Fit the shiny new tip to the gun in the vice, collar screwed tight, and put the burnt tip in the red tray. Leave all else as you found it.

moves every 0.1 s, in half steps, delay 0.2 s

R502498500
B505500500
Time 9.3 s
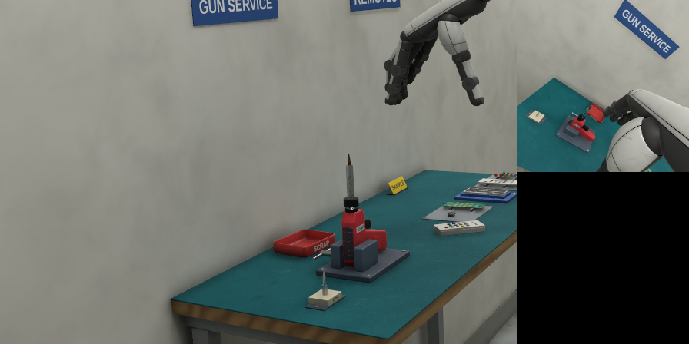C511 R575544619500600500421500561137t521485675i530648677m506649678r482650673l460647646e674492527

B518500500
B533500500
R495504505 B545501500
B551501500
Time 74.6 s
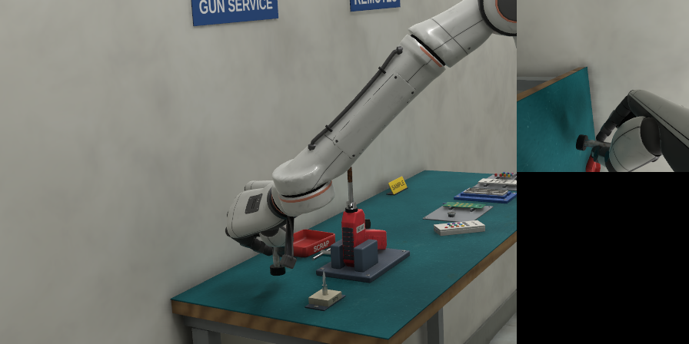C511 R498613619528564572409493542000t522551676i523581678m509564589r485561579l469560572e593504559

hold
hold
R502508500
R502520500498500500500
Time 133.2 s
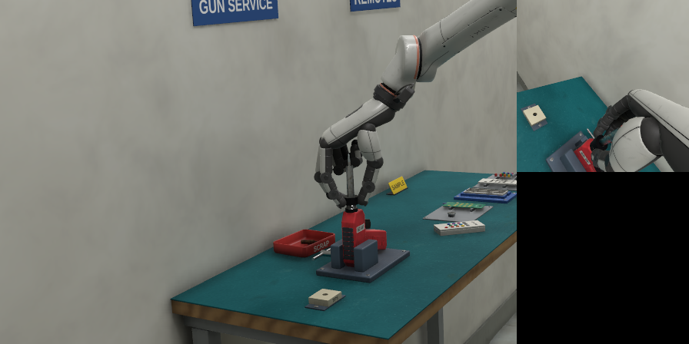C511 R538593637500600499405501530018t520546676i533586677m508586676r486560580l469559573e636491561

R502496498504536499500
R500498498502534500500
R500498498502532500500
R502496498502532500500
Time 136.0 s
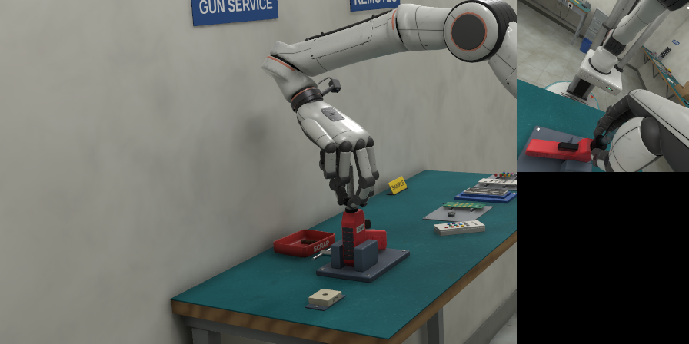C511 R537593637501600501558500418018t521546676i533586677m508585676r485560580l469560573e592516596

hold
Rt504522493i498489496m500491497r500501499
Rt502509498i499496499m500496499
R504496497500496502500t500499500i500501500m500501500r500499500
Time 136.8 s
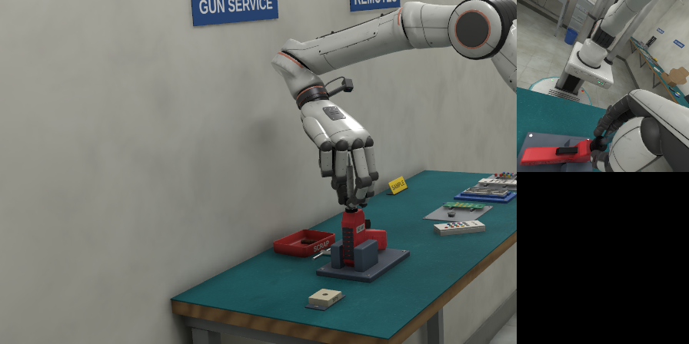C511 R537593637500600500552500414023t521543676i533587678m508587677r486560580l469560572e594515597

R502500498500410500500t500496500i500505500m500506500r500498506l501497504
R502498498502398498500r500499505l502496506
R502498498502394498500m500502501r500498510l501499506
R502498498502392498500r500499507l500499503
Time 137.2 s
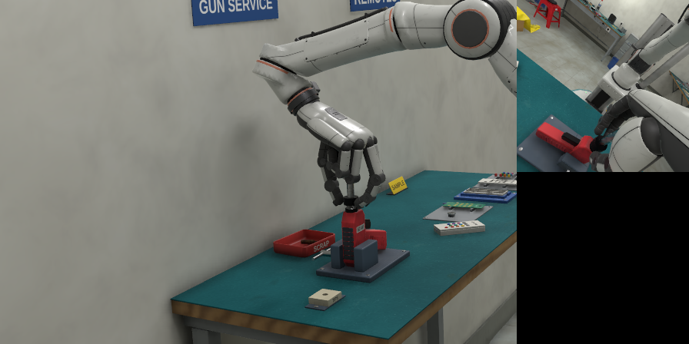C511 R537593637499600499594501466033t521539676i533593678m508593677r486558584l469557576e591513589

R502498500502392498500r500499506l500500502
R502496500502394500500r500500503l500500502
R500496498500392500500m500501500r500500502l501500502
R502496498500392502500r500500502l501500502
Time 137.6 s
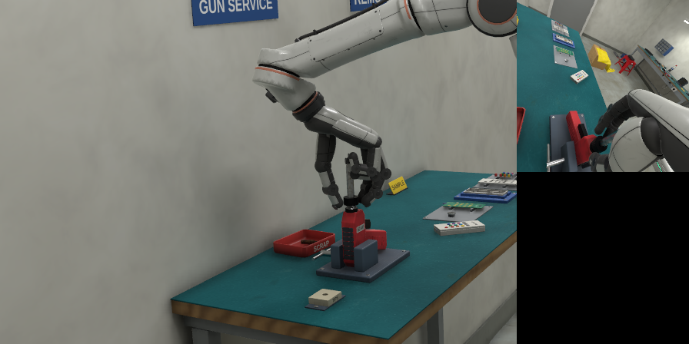C511 R537593637500600499590500544034t521539676i533594678m508594678r486557592l469556580e600502576

R502498498502396502500l501500502
R502498498502398502500l500500503
R503498495500400502500
R504496497500404502500l500499502
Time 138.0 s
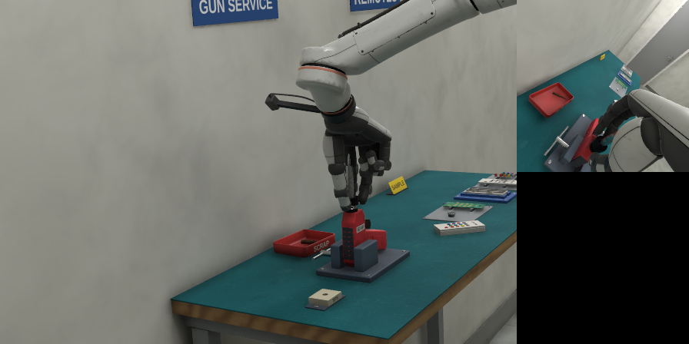C511 R537593637501600499530500595034t521539676i533594678m508595678r486557594l470556583e620493566

R502496498501410504500
R502498498499422504500
R504498499499434504500
R502496502501446504500
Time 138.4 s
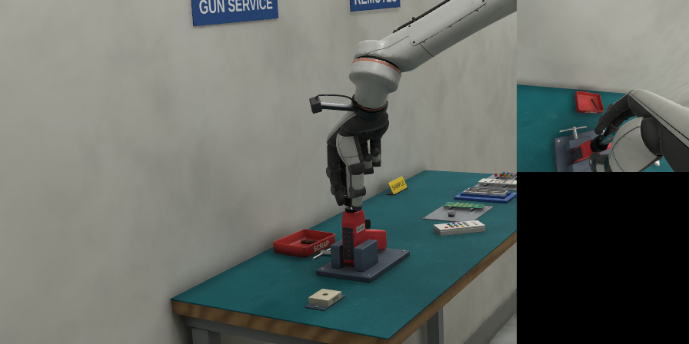C511 R537593636502600499463501593034t521539676i533594678m508595678r486557594l469555585e636490559

R502496502501456504500
R502496502499462504500
R502498502499466504500
R502498502500468502500
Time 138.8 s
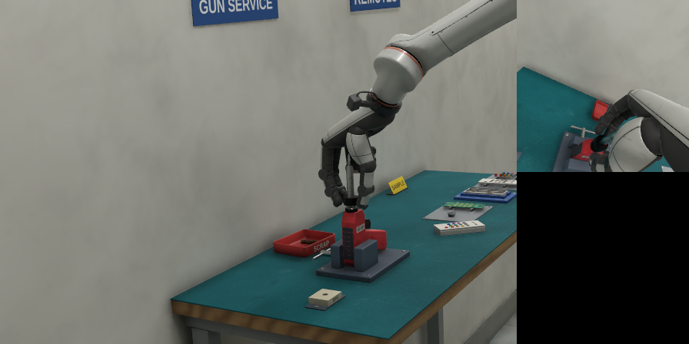C511 R537593636501600500433501574034t521539676i533594678m508595678r486557594l469555585e639490558

R502498500500468502500
R500498500498468502500
R500498502498468502500
R500500502498464502500
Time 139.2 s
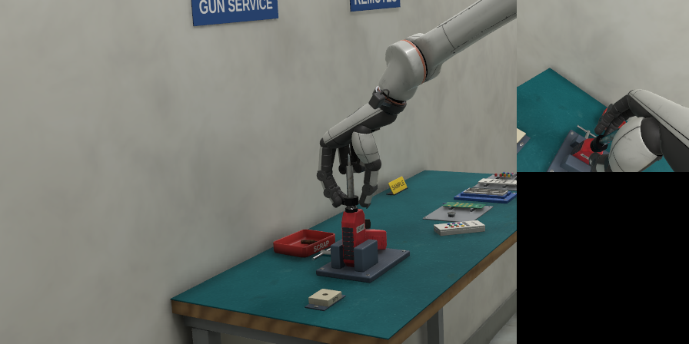C511 R538593637501600501417500555034t521539676i533594678m508595678r486557594l469555585e639490558

R502498502498462502500
R502498502498458500500
R500498500498452500500
R500500500498444500500
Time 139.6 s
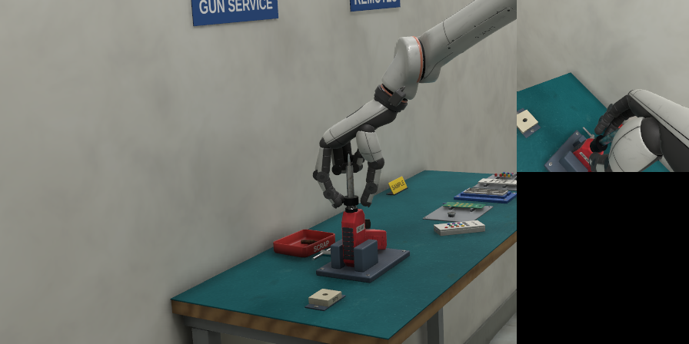C511 R538593637501600501404500529034t521539676i533594678m508595678r486557594l469555585e636491562

R502500502498440500500
R502500502496432501500
R502500502496424501500
R500500502498418500500
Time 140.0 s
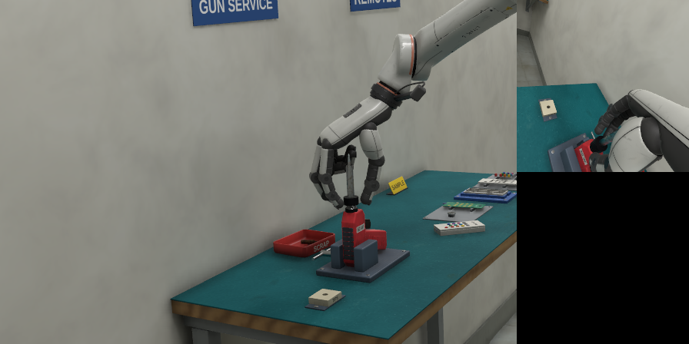C511 R537593637500600501402500482034t521539676i533594678m508595678r486557594l469555585e629492571

R500500500498414498500
R502500500497410496500
R502500500495414497500
R500500500495428497500
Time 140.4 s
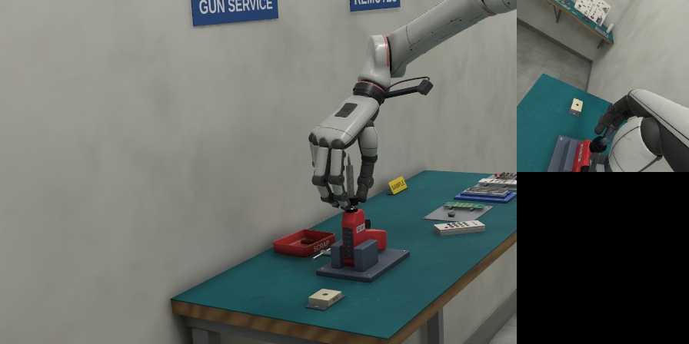C511 R537593637499600502432501426034t521539676i533594678m508595678r486557594l469555585e617499586

R500502502497444496500
R502502500497468496500
hold
hold
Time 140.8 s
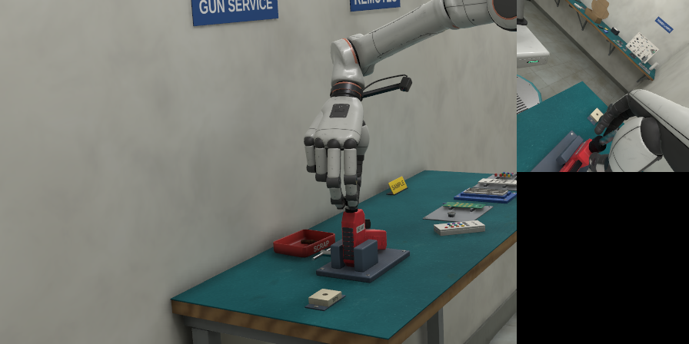C511 R537593637499600500469500405034t521539676i533594678m508595678r486557594l469555585e609505594

hold
hold
Rt500502500i500499500m500497500
Rt500504500i500496500m500495500
hold
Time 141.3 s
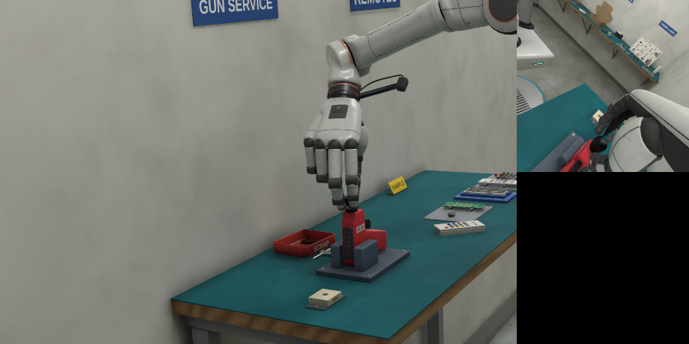C511 R537593637500600500469500405034t521539676i533593678m508594678r486557594l469555585e608506595

Rt500504500i500496500m500495500
R502498500502502500500t500504500i500496500m500495500
Rt500499500i500496500
R502498498500504500500t501504499i500499500m500498499r500500499l501500499
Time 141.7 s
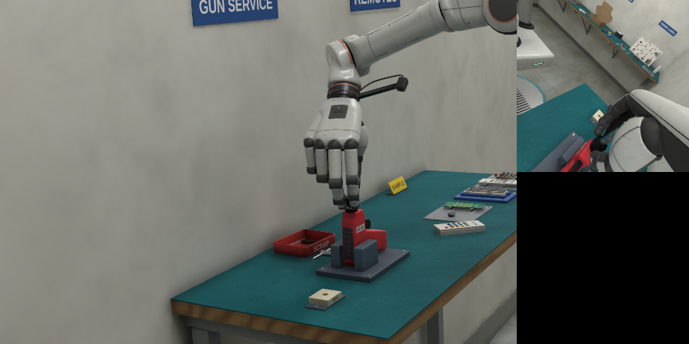C511 R537593637500600500468500405024t521543677i533589678m508588678r486557594l469555585e608506594

R502498500500510500500t502516495i499495498m500494497r500500496l501501497
R502498500500530502500t503528491i498490496m500489495l501501496
R504498499500552502500t503529490i498488495m500488494r500500496l501501496
R504496497502572502500t503529491i498487496m499488495r500500496l501501496
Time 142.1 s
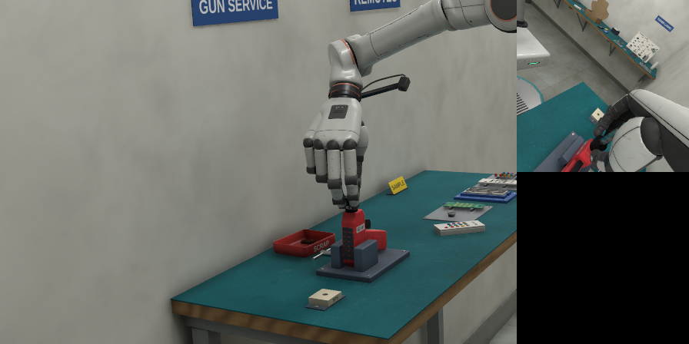C511 R537593637501600500458500409020t521545676i533587677m509586677r486557591l470556582e610504593

R501496496502586502500r500500496
R503496495502590502500r500501496l500501497
R501496496502588502500t504528490r500501496l500501497
R501498496503582504500
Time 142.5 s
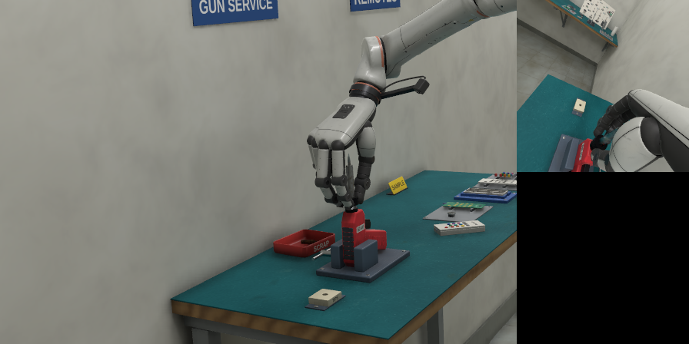C511 R537593637501600500418501442018t521546676i534587677m508585677r486557587l470557578e619498585

R501498496503576504500t504527491r500501496l500501497
R501496496504570501500
R499498496504562501500t504526491r499501497l500501497
R499498496504556501500
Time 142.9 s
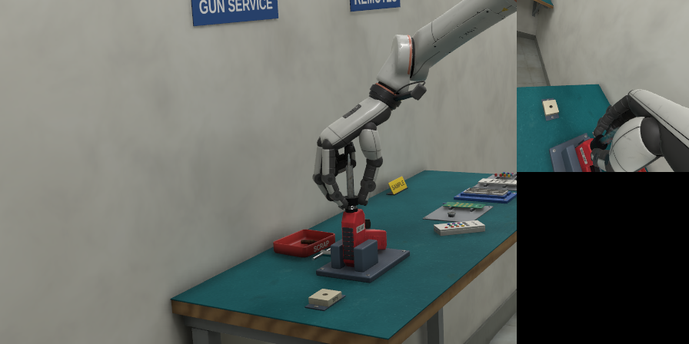C511 R538593637501600499400501505018t521547676i534587677m508585677r486558582l469558574e632491567

R500498498502548502500t503525491i498488496m501490495r499502498
R500498498502542502500
R500498498502538500500m500490496r500502499
R500498498502536500500
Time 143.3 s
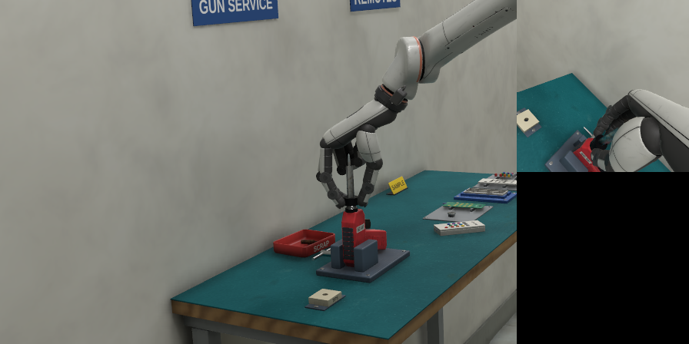C511 R538593637500600499409500542019t521546676i534587677m509586677r486560580l469559573e637490560

R500498498502534500500t504525491m499489495
R500498498502532500500i497487496
R500498498502532498500
R498498498502534498500
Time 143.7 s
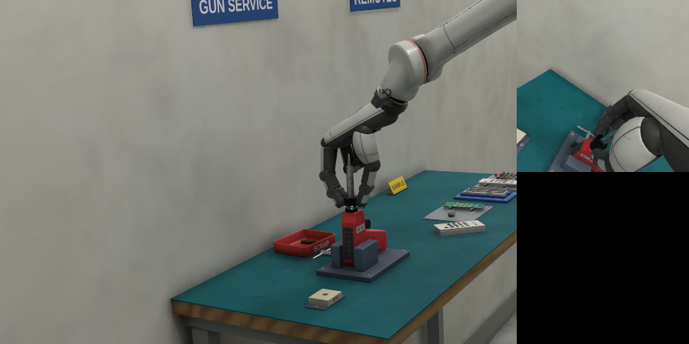C511 R538593637500600499423500564018t521547676i534587677m508586677r486560580l469559572e639490558

R498498498502534500500
R500498498502538500500
R500498498502544498500
R498498500502554498500
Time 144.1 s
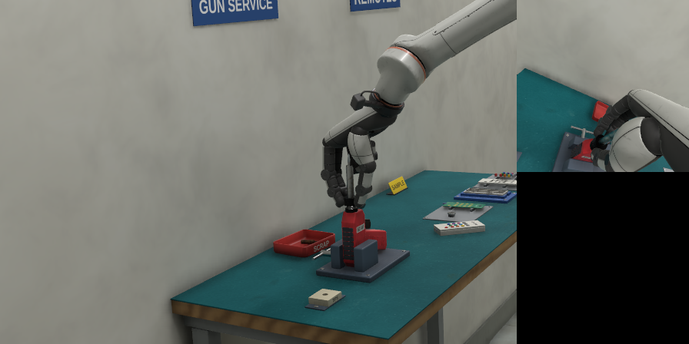C511 R538593637500600500443500582018t521547676i533587678m508586677r486560580l469559572e639490557

R498498500502566500500
R498498500502580500500
R498498502502590498500
R498498502502596498500t503526491i498486495m500489495
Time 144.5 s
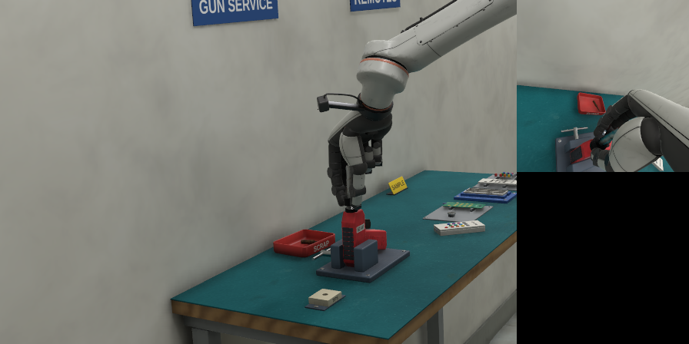C511 R538593637499600500489500599018t521547676i533587678m508585677r486560580l469559572e632491561

R498498502500602498500
R501498504500604498500
R501498504500606498500
R501498504500608498500
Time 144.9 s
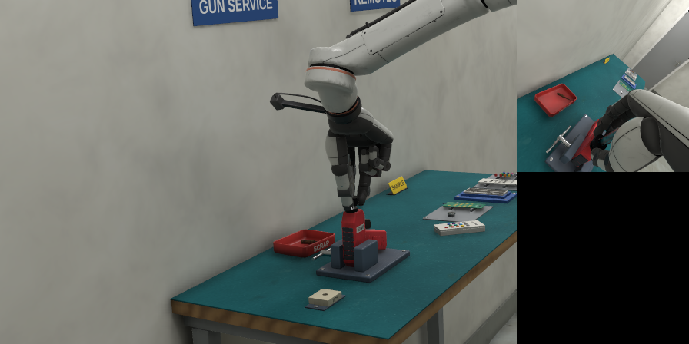C511 R537593636499600500559500580018t521546676i534587677m508585677r486560580l469559572e612496568

R503498504498608498500
R503496504498606498500
R503498504498608498500
R505498503500608500500
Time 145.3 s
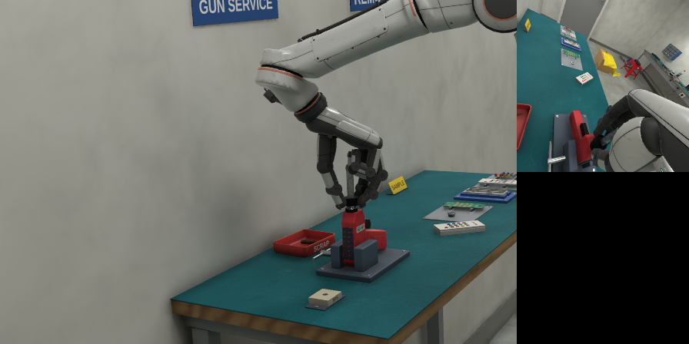C511 R537593637500600501599500512018t521547676i534587677m508585677r486561580l469559572e594507581

R504498501500606500500
R504498501498602500500
R504496501498594502500
R506496501498576502500
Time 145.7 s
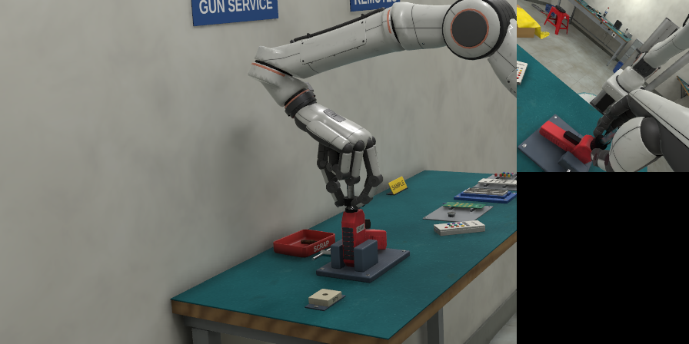C511 R537594637501600501579500438018t521547676i534587677m508585677r486561580l469559572e590516593

R506496499498554502500
R504496499498528502500
hold
hold
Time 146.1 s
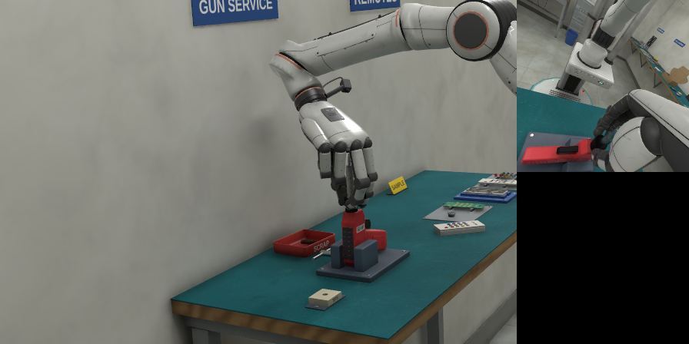C511 R537594637501600500547500412018t520547676i534586677m508585677r486561580l469559572e594515597

Rt503520493i498490496m500492497
Rt501507498i499496499m500497499
R504496499500496500500t500499500i500501500m500501500
R504496499500490500500t500499500m500501500
R504498499500474500500t500499500i500502500m500502500
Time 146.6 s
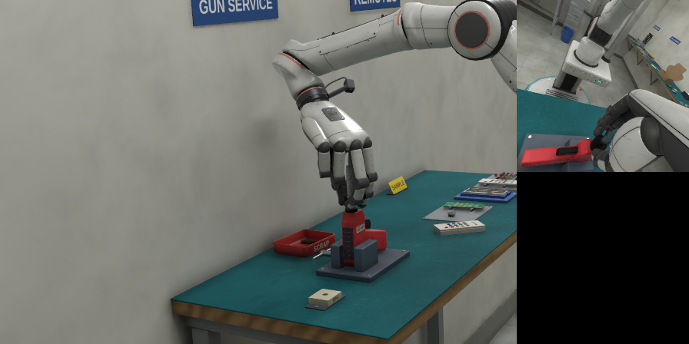C511 R537593637500600500547500412021t520545676i534587677m508586677r486561580l469559572e594515597

R504498499500452500500t500499500i500502500m500502500
R502498498500428500500t500496500i500505500m500505500r500499502l500499502
R500498498500408500500t501495500m501506500r500496504
R499500496500398498500i500503500r500498508l501497507
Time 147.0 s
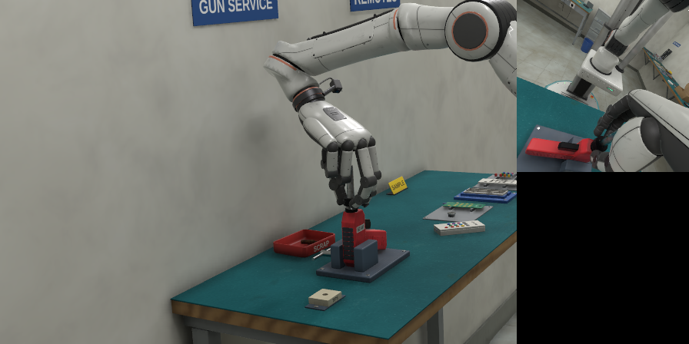C511 R537593637500600500569500427025t520543676i534589677m508588677r486561580l469559572e592516596

R502498498502394498500t501498500r500499506l501498505
R502498498502394498500i500501500r500500504
R502498498502392498500i500501501r500500503l501498504
R502498498502392500500r500500503
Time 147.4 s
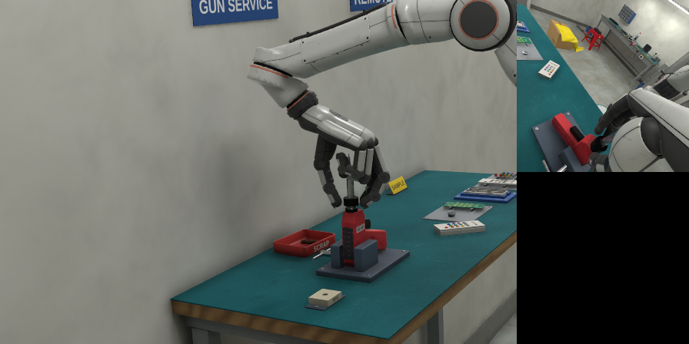C511 R537593637500600499600500505034t521539676i534593677m509594677r486558587l469556579e593508582

R502496498500394500500r500500503l501499503
R502496498500394500500r500500503l500500502
R502498498502396502500r500500503l500501502
R502498498502398502500
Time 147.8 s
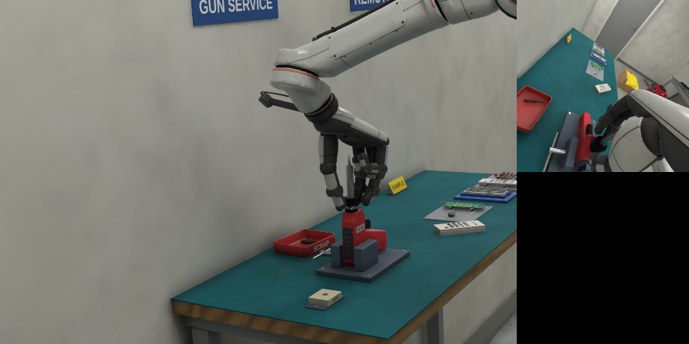C511 R537594637501600499572500570035t521538676i534594678m509594677r486557591l470554582e604500573

R504498497500400502500
R504498497498402502500
R502496498501408504500
R502496498501420504500
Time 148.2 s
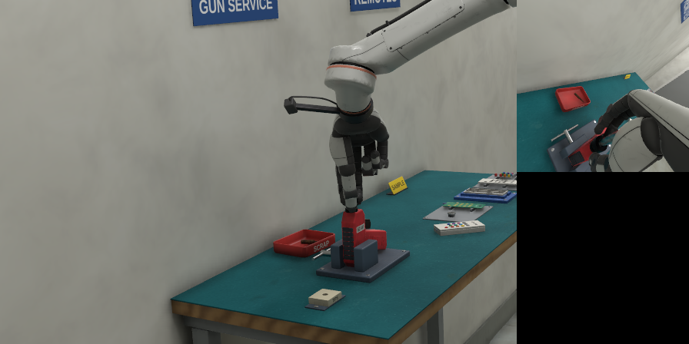C511 R537594637502600499503501600035t521538676i534594678m509594677r486558593l470555584e625492564

R504496497499436504500
R502498500499446504500
R502498502501454504500
R502496502501462504500
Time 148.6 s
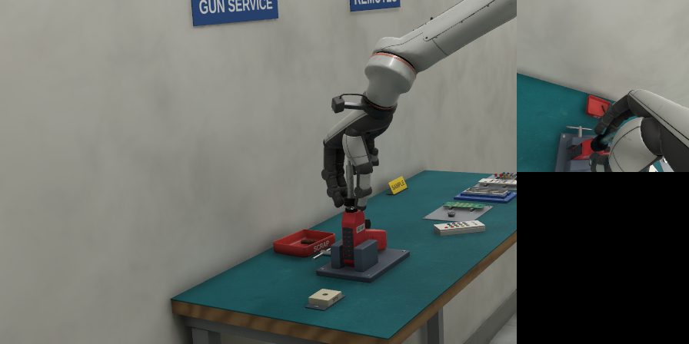C511 R538594636502600500449501586035t521538676i534594678m509594677r486558593l470555584e637490559

R502498502498466502500
R500498502498468502500
R500498502498468502500
R502498500498468502500
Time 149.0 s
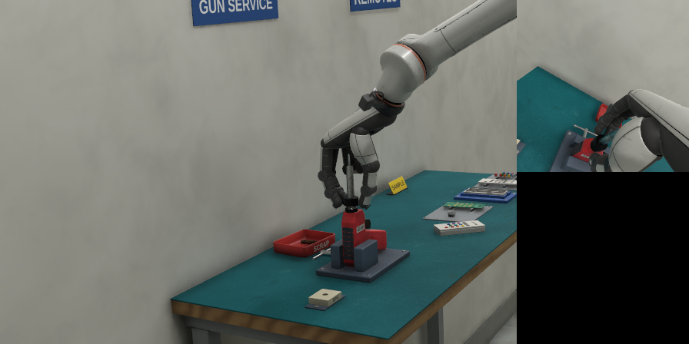C511 R537593637501600501424501565035t521538676i534594678m509594677r486558593l470555584e639490558

R502498500498468502500
R500498502498466502500
R500498502498462502500
R500500500498458500500
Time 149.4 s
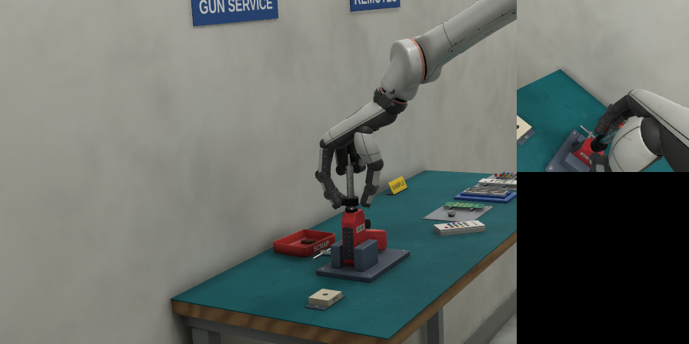C511 R538593637501600501410501543035t521538676i534594678m509594677r486558593l470555584e637490560

R500500500498452500500
R500498502498444502500
R502498502498438502500
R502498502498430500500
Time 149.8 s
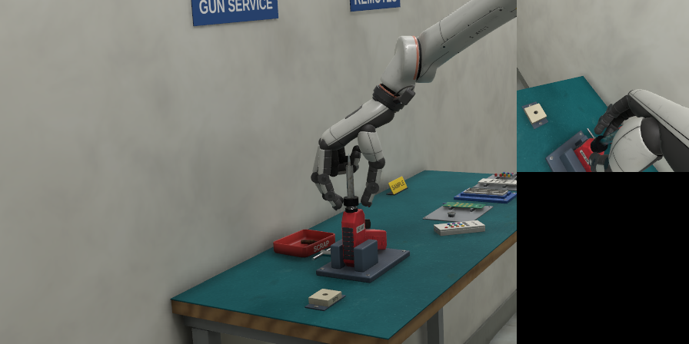C511 R537593637501600501400500508035t521538676i534594678m509594677r486558593l470555584e633491566

R500500500496424499500
R500500502496420499500
R502500502496414499500
R502500500498410498500
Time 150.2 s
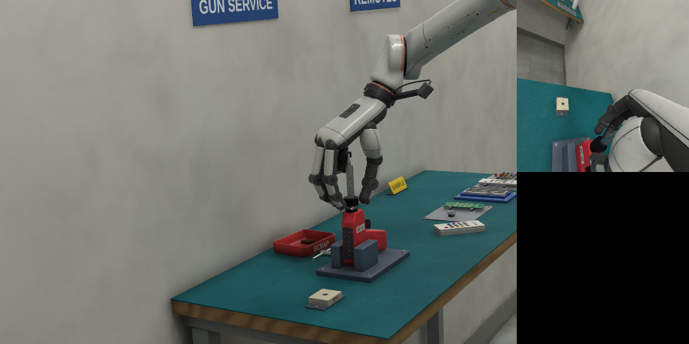C511 R537593637500600501411500454035t521538676i534594678m509594677r486558593l470555584e624495579

R500502500497412496500
R500502500497428496500
R502500500495446497500
R502498500497470496500
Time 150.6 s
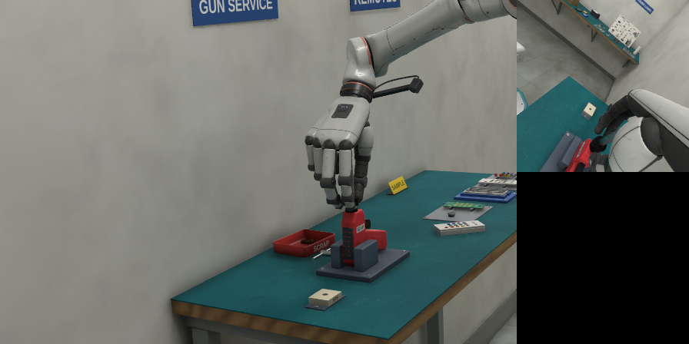C511 R537593637499600501456501410035t521538676i534594678m509594677r486558593l470555584e612503592

R502500500499490496500
hold
hold
Rt500502501i500496500m500498501
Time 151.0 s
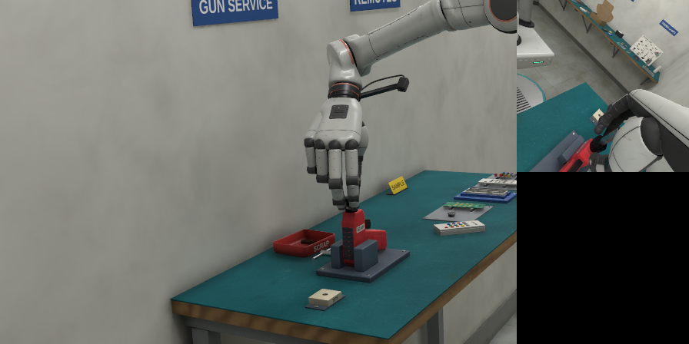C511 R537593637500600501469500405035t521538676i534594678m509594677r486558593l470555584e608505594

Rt500507501i500494500m500496501
Rt500504500i500493499m500496500
Rt500506500i500495500m500494500
R502500500500502500500t500503499i499498499m500498499
